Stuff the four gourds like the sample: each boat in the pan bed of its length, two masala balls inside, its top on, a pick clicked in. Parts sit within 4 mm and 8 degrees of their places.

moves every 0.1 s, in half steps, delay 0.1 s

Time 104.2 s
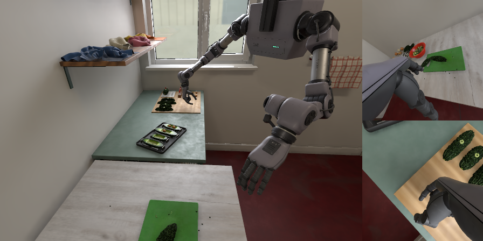C528 R523648618577562487436577491020t515522624i523571626m505544574r489540566l473538560e566550641 L556606360500600500586500551096t515512623i526395624m505394625r484394622l460398603e634579425

R523500570531552491500
R523500570533552492500
R522500572532552494500
R521498574534552495500
R516498573534552497500
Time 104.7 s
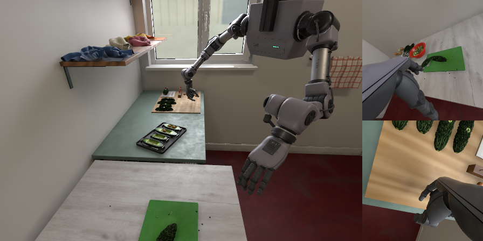C528 R528648636571563469450576541020t515522624i523571626m505544574r489540566l473538560e565539646 L556606360500600500586500551096t515512623i526395624m505394625r484394622l460398603e634579425

R516498573533552499500
R516498573534552502500
R514498577536552503500
R513496576537552504500
R512498573536552506500
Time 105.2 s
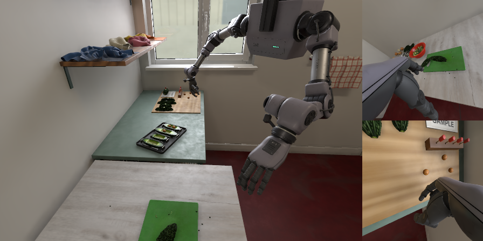C528 R532648655553575460480557579020t515522624i523571626m505544574r489540566l473538560e565532648 L556606360500600500586500551096t515512623i526395624m505394625r484394622l460398603e634579425

R511498574537550508500
R509498573536548510500
R508496575538548511500
R506498574538548514500
R506498571539548517500
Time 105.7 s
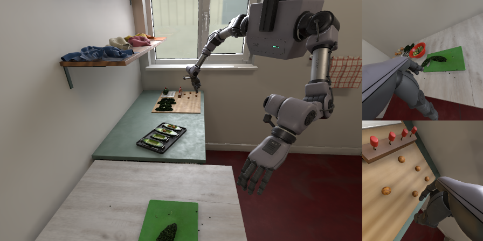C528 R533648675529590468517528595020t515522624i523571626m505544574r489540566l473538560e568534649 L556606360500600500586500551096t515512623i526395624m505394625r484394622l460398603e634579425

R505500569538546518500
R504498563537544520500
R504500554534540521500
R502500539529532518500
R501504526522524514500
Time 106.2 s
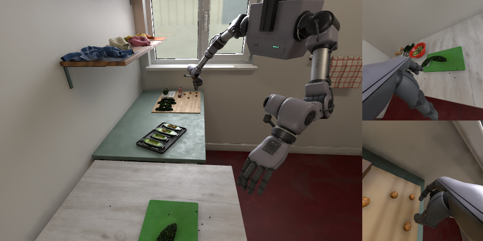C528 R534648693505600493551504586020t515522624i523571626m505544574r489540566l473538560e572541647 L556606360500600500586500551096t515512623i526395624m505394625r484394622l460398603e634579425

R498510522512512507500
R498518522
R501514514
hold
hold
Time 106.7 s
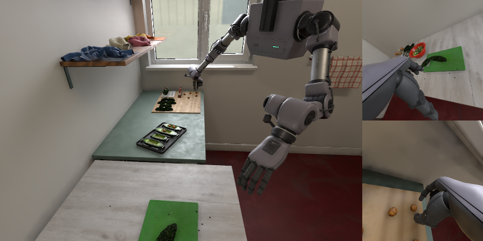C528 R533650698500600500557500582020t515522624i523571626m505544574r489540566l473538560e574549644 L556606360500600500586500551096t515512623i526395624m505394625r484394622l460398603e634579425

hold
hold
hold
hold
R501510505t500501500i500499500
R503522511
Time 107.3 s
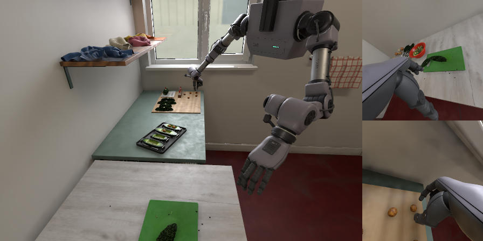C528 R533651698500600500557500582020t515522624i523571626m505544574r489540566l473538560e574550644 L556606360500600500586500551096t515512623i526395624m505394625r484394622l460398603e634579425

R505534508i500499500
R502534504
R501530503
R500522500
R500514500
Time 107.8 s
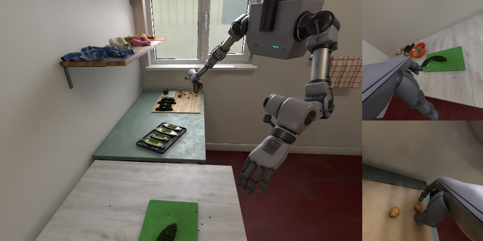C528 R534658699500600499557501582019t515523624i523570626m505544574r489540566l473538560e571561635 L556606360500600500586500551096t515512623i526395624m505394625r484394622l460398603e634579425

hold
hold
hold
Rt500502500i500498500
Rt500505500i500494500
hold
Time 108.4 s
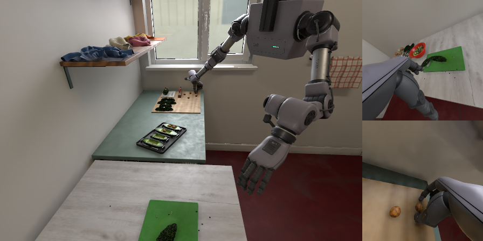C528 R534659699500600500557500582017t515524624i522569626m505544574r489540566l473538560e571562634 L556606360500600500586500551096t515512623i526395624m505394625r484394622l460398603e634579425

Rt500504500i500494500
Rt500504500i500494500
Rt499504500i499494500
Rt500501499i500498499
Rt501505499i500494498m500500499r500500499l500500499
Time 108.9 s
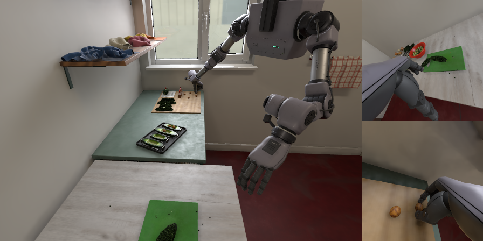C528 R534659700500600500557500582009t515529625i522561626m505544574r489540566l473538560e571562634 L556606360500600500586500551096t515512623i526395624m505394625r484394622l460398603e634579425

Rt501510497i499491496m500500497r500500497l500500497
Rt501512497i499489496
R500496500m500500497r500500497l500500497
R500480500t502512497m500500497r500500497l500500498
R498460499t503512497i499490497m500500497l500500498
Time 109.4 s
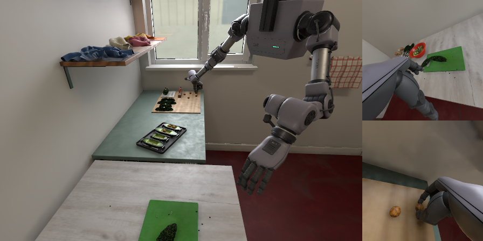C528 R534659699500600500557500582007t514530624i522560625m505544570r489540562l473538556e572560636 L556606360500600500586500551096t515512623i526395624m505394625r484394622l460398603e634579425

R490438482m500500497r500500497l500500498
R483430455500498500500
R473444418498494499500t503511497i499489496m500500497r500501497l500501498
R468462387498490499500
R465480373498488499500m500500497r500501498l500501498
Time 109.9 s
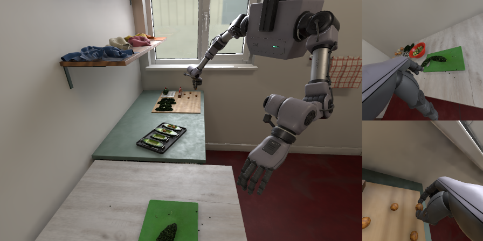C528 R530644688500600501555499584007t515530624i522560625m505544566r488541558l473538553e569534649 L556606360500600500586500551096t515512623i526395624m505394625r484394622l460398603e634579425

R462488369498486499500
R461496371498484499500
R459500372498480499500m500501499r500502499l500501499
R459502372498478499500
R457500371497474501500
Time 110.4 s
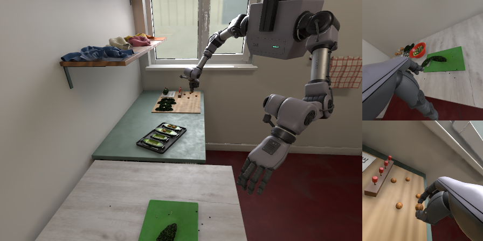C528 R520642655500600501542499591007t515530624i522560625m505545563r488542556l472539551e571544646 L556606360500600500586500551096t515512623i526395624m505394625r484394622l460398603e634579425

R457500371499472502500
R458502369499470502500
R459502367500470500500
R458502369500468500500
R458502369502466501500
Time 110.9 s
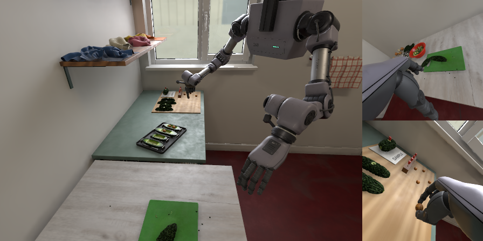C528 R509642622501600500517500599007t515530624i522560625m505545563r488543556l472540551e579576622 L556606360500600500586500551096t515512623i526395624m505394625r484394622l460398603e634579425

R460502370501462503500
R460502370499460502500
R460500373500460500500
R459500375502458501500
R458500369499456502500
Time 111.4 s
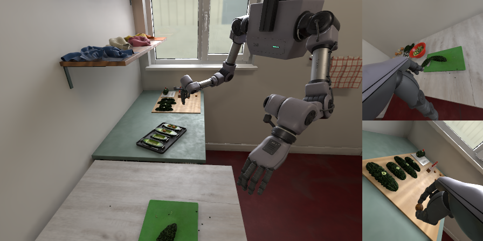C528 R499642589501600500483500599007t515530624i522560625m505545563r488543556l472540551e580592589 L556606360500600500586500551096t515512623i526395624m505394625r484394622l460398603e634579425

R461502371499456502500
R460500373499454502500
R460502373500450500500
R460502373500450500500
R461502376499450502500
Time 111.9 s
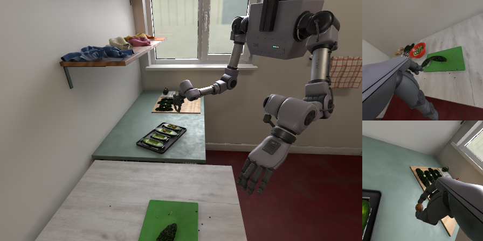C528 R488642555501600501444500583007t515530624i522560625m505545563r488543556l472540551e578594562 L556606360500600500586500551096t515512623i526395624m505394625r484394622l460398603e634579425

R461502376499448502500
R461506376497446501500
R461508376497444501500
R465514392497450501500
R471522412497456501500
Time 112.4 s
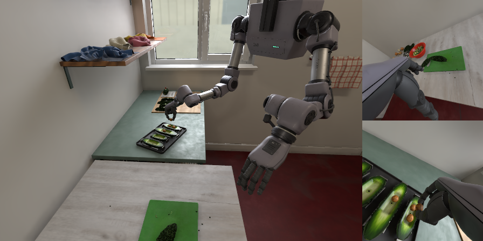C528 R478643523501600501412500548007t515530624i522560625m505545563r488543556l472540551e572590545 L556606360500600500586500551096t515512623i526395624m505394625r484394622l460398603e634579425

R484530446497470501500
R493532477497484501500
R499524495
R499510502
hold
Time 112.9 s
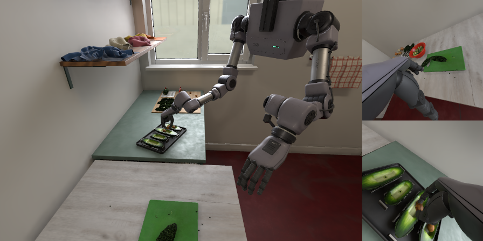C528 R475649513501600500405500531007t515530624i522560625m505545563r488543556l472540551e570588542 L556606360500600500586500551096t515512623i526395624m505394625r484394622l460398603e634579425

hold
hold
hold
hold
R497516501
R495528501
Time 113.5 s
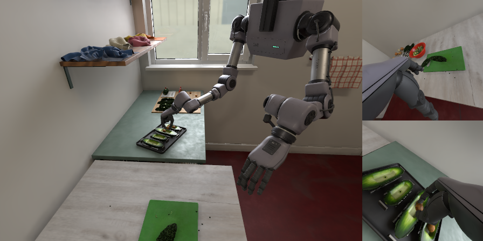C528 R475649513500600500405500531007t515530624i522560625m505545563r488543556l472540551e569588542 L556606360500600500586500551096t515512623i526395624m505394625r484394622l460398603e634579425

R495532501
R497522501
R500514500
hold
hold
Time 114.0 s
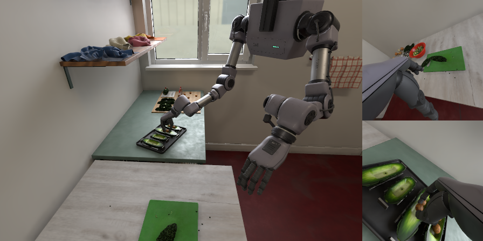C528 R474655513501600500405501531007t515530624i522560625m505545563r488543556l472540551e567588543 L556606360500600500586500551096t515512623i526395624m505394625r484394622l460398603e634579425

Rt502509498i499492498
Rt501503499i500497499
Rt500499500i500501500
hold
Rt500499500
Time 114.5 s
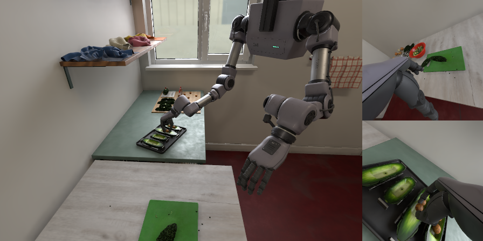C528 R474655513501600500405501531009t515529624i522562626m505545563r488543556l472540551e567588543 L556606360500600500586500551096t515512623i526395624m505394625r484394622l460398603e634579425

Rt500499500i500501500
Rt500498500
Rt500498500
hold
Rt500498500i500500499
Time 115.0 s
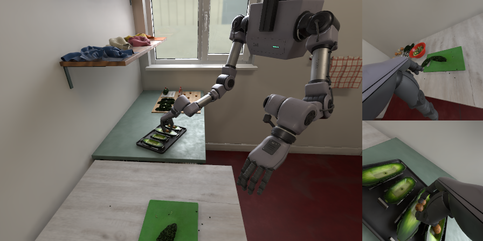C528 R474655513501600500405501531011t515528624i522563626m505545563r488543556l472540551e567588543 L556606360500600500586500551096t515512623i526395624m505394625r484394622l460398603e634579425

hold
Rt500498501
Rt500498501
R502500501t500495501i500502501
R504500500
hold
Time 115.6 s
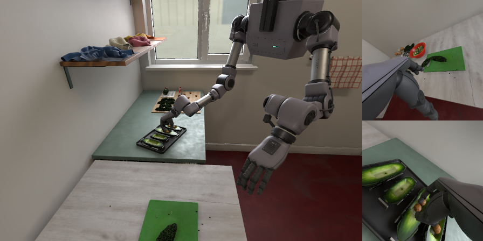C528 R474655514501600500405501531014t515525624i522564626m505545563r488543556l472540551e568588543 L556606360500600500586500551096t515512623i526395624m505394625r484394622l460398603e634579425

R503500499t500497500
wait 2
Rt500500499
hold
Rt500501500
R501500503t500503501i500502500m500499505r500498504l500499503
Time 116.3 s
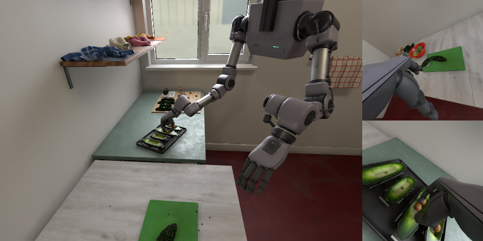C528 R474655513501600500405501531017t515523624i522565626m505545563r488543556l472540551e568588543 L556606360500600500586500551096t515512623i526395624m505394625r484394622l460398603e634579425

R501500505499500495500m500498507r500499505l501498505
R502498508497500489500m500498507r500499505l501498505
R500498507497500486500t500502500m500500505r500499505l500499504
R499500506495500485500
R500502504495500485500m500501502r500499503l500500502
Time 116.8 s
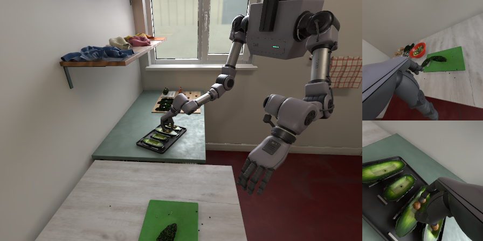C528 R475655515509600497405510531013t515526625i522566626m505543572r489541563l473538557e566588544 L556606360500600500586500551096t515512623i526395624m505394625r484394622l460398603e634579425

R498502503496500488500
R498502499m500500501l500500501
R500504500499500497500m500500501r500500501l500500501
Rm500500501
Rm500500501r500500501
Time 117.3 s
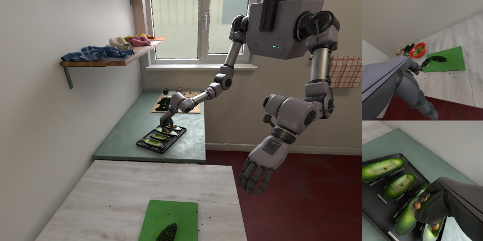C528 R475656515515599495406516531013t515527625i522566626m505544573r489540565l473537559e564587544 L556606360500600500586500551096t515512623i526395624m505394625r484394622l460398603e634579425

hold
hold
R501500498
R502498497
R499488497
R494476499501500503500
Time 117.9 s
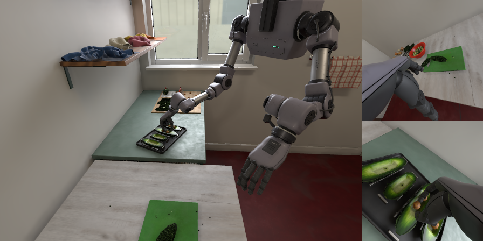C528 R475655515515599495406516531013t515527625i522566626m505544574r489540566l473538559e564587544 L556606360500600500586500551096t515512623i526395624m505394625r484394622l460398603e634579425

R489462495504500512500
R488456493508500521500
R491462492506500520500
R491470495505500515500
R494482499502500508500
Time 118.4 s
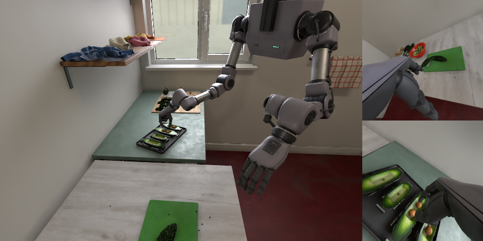C528 R472645514502600500405502531013t515527625i522566626m505544574r489540566l473538559e568588542 L556606360500600500586500551096t515512623i526395624m505394625r484394622l460398603e634579425

hold
R500500500
hold
hold
hold
hold
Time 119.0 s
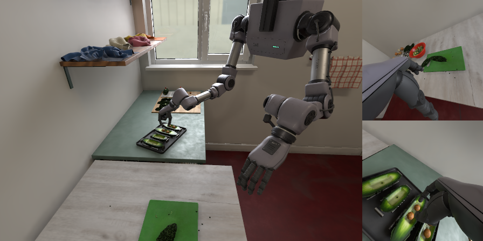C528 R472644514500600500405500531013t515527625i522566626m505544574r489540566l473538559e568588542 L556606360500600500586500551096t515512623i526395624m505394625r484394622l460398603e634579425

R492486505t500499500i500501500
R487474511500498500500
R484478511502488501500
R489492510500478500500
R494500506500464500500
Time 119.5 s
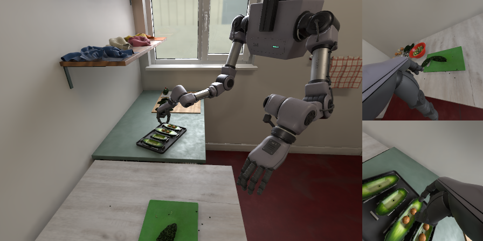C528 R469641515500600500403500523015t515526625i522567626m505544574r489540566l473538559e567588544 L556606360500600500586500551096t515512623i526395624m505394625r484394622l460398603e634579425

R494500506500452500500
R493502503500442500500
R492504505500438500500
R495504504500438500500
R495504504498438499500
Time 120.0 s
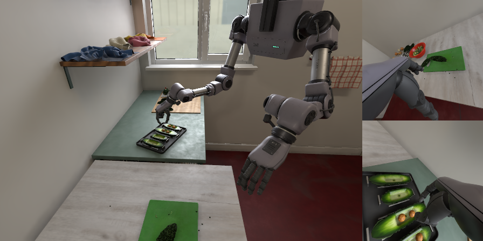C528 R468642517500600501404500474015t515526625i522567626m505544574r489540566l473538559e566590554 L556606360500600500586500551096t515512623i526395624m505394625r484394622l460398603e634579425

R496506502498436499500
R496506502498434499500
R496506502500436500500
R496506502500438500500
R499508502498436499500
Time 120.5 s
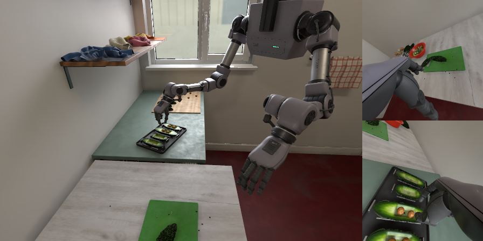C528 R467643517499600501433500425015t515526625i522567626m505544574r489540566l473538559e557588562 L556606360500600500586500551096t515512623i526395624m505394625r484394622l460398603e634579425

R499508502498436499500
R499508502499438497500
R500506500499440497500
R500506500498446499500
R499506502500454500500
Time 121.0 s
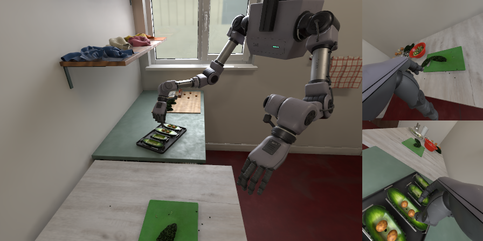C528 R467645517499600500482500402015t515526625i522567626m505544574r489540566l473538559e544581563 L556606360500600500586500551096t515512623i526395624m505394625r484394622l460398603e634579425

R500512500501470498500
R500514500501484498500
R503512499
R500504500
hold
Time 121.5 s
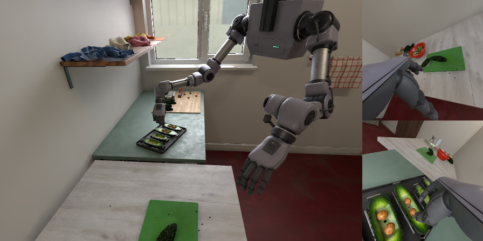C528 R467648517500600500497500400015t515526625i522567626m505544574r489540566l473538559e539578561 L556606360500600500586500551096t515512623i526395624m505394625r484394622l460398603e634579425

hold
hold
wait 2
R503510499500498500500
R504520498
R502524497500498500500
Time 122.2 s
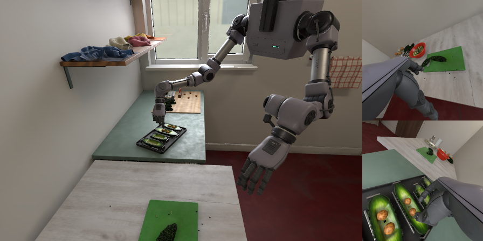C528 R467649517500600500497500400015t515526625i522567626m505544574r489540566l473538559e539577560 L556606360500600500586500551096t515512623i526395624m505394625r484394622l460398603e634579425

R502522497500498500500
R501518498
R501518498500498500500
R499514497
R499510495
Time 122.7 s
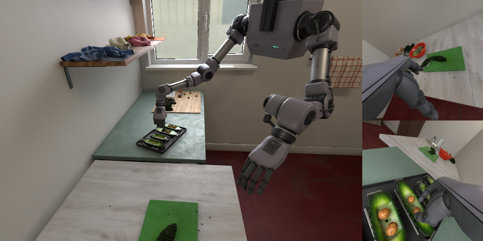C528 R467655517500600500499500400015t515526625i522567626m505544574r489540566l473538559e536575557 L556606360500600500586500551096t515512623i526395624m505394625r484394622l460398603e634579425

R501504491
R502502492
R502502492
R501500494
R501490498
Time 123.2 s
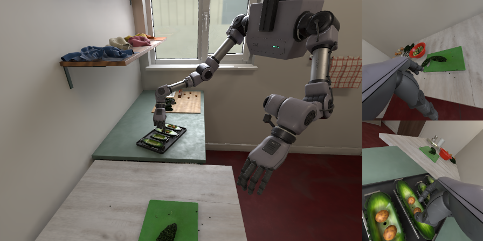C528 R467655515500600500499500400015t515525625i522567626m505544574r489540566l473538559e536574556 L556606360500600500586500551096t515512623i526395624m505394625r484394622l460398603e634579425

R501476503
R500466504
R501464503
R500476500
hold
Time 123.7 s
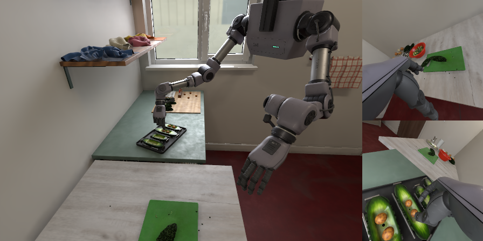C528 R467648515500600500499500400015t515525625i522567626m505544574r489540566l473538559e539577559 L556606360500600500586500551096t515512623i526395624m505394625r484394622l460398603e634579425

hold
hold
hold
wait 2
R507494523t500497500i500503500
R514490546500504500500t500496500i500504500
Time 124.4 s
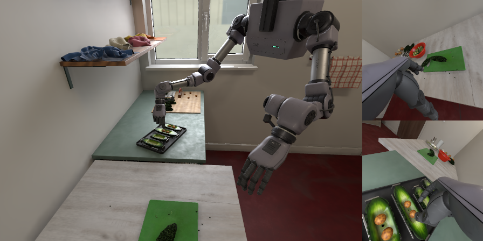C528 R468647516500600500499500400016t515525625i522568626m505544574r489540566l473538559e540578561 L556606359500600500586500551096t515512623i526395624m505394625r484394622l460398603e634579425

R518494563500514500500
R520496571500526500500
R526498588498540499500
R532500609498552499500
R536502622500558500500
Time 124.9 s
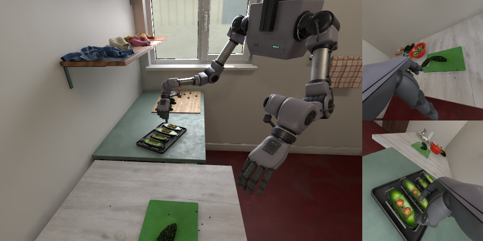C528 R474646537500600500472500404021t515521625i523571626m505544574r489540566l473538559e554586584 L556606360500600500586500551096t515512623i526395624m505394625r484394622l460398603e634579425

R537500628500562500500
R537500628500562500500
R536500630500562500500
R535502627499562502500
R536502630499562502500
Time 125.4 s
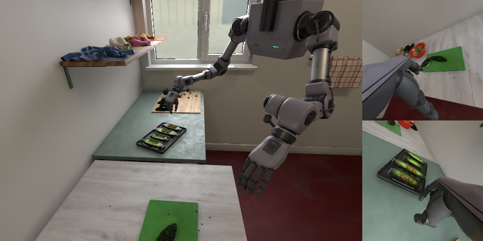C528 R483646570500600500425500434021t515521625i523571626m505544574r489540566l473538559e573578618 L556606360500600500586500551096t515512623i526395624m505394625r484394622l460398603e634579425

R537502628500560500500
R534500628500560500500
R536500630502562501500
R536502630502562501500
R538502631502564501500
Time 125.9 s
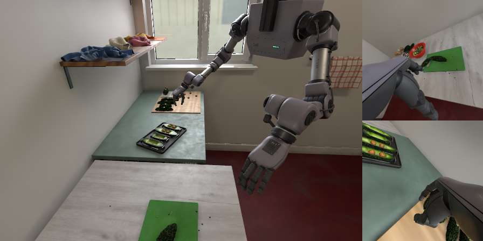C528 R493646603501600500402501482021t515521625i523571626m505544574r489540566l473538559e582560639 L556606360500600500586500551096t515512623i526395624m505394625r484394622l460398603e634579425

R537502632501564503500
R536502634501562503500
R537502632500562500500
R536500630500564500500
R534498628500564500500
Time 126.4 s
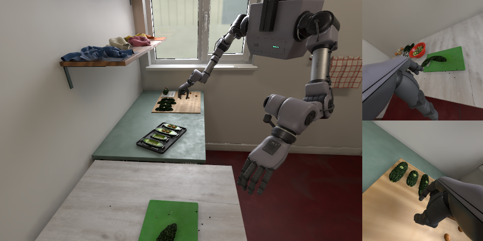C528 R503646637500600500407500537021t515521625i523571626m505544574r489540566l473538559e580541649 L556606360500600500586500551096t515512623i526395624m505394625r484394622l460398603e634579425

R534500628500562500500
R535500631500562500500
R537500628501562498500
R539500629503564499500
R535500627503562499500
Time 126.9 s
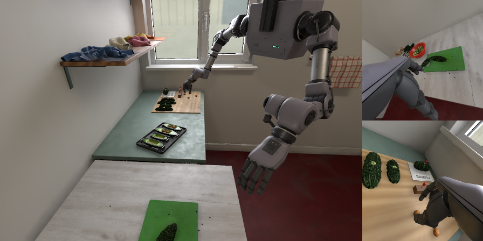C528 R512646670500600500441500581021t515521625i523571626m505544574r489540566l473538559e577533651 L556606360500600500586500551096t515512623i526395624m505394625r484394622l460398603e634579425

R536504622500558500500
R531506610500552500500
R526510588501544498500
R519518558501530498500
R511522532501518498500
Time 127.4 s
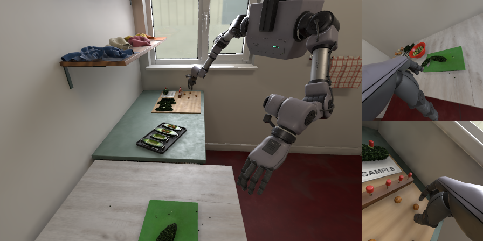C528 R519648696500600499479501598021t515521625i523571626m505544574r489540566l473538559e578541649 L556606360500600500586500551096t515512623i526395624m505394625r484394622l460398603e634579425

R506518513
hold
hold
hold
hold
hold
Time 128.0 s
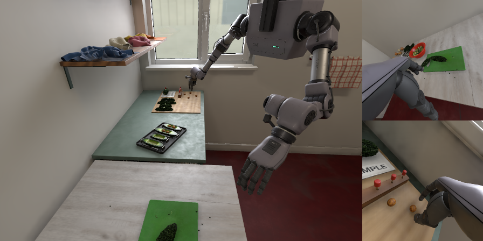C528 R520650697500600500482500598021t515521625i523571626m505544574r489540566l473538559e579545647 L556606360500600500586500551096t515512623i526395624m505394625r484394622l460398603e634579425

hold
R497510505t500502500i500498500
R496522507
R497532505i500499500
R498536503502500501500
R499530502
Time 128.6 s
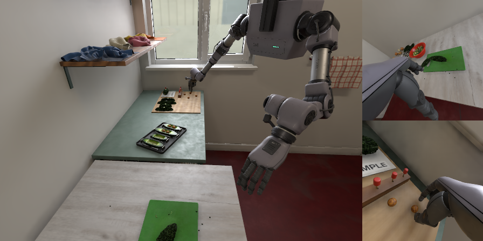C528 R519655699500600500482500598018t515523625i522569626m505544574r489540566l473538559e579555641 L556606360500600500586500551096t515512623i526395624m505394625r484394622l460398603e634579425

R498522499
R500510500
R500504500
hold
hold
